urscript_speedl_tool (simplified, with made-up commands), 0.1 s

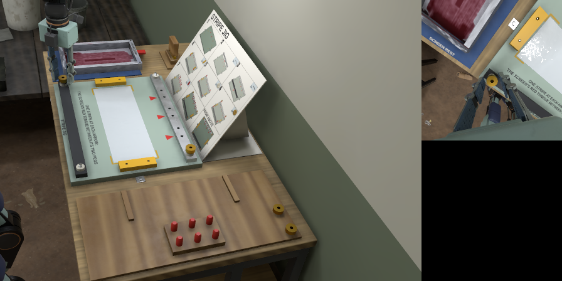R -366 877 1331, 1 100 1, 95 0 -31, 39. Base. Camera 943, 7 63 77, 99 -12 0

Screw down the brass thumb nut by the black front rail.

speedl(in_tool([0.003, -0.002, -0.008, 0.01, -0.04, -0.04]), a=5)
rq_move(255)
set_base([0.000, 0.000, 0.00])
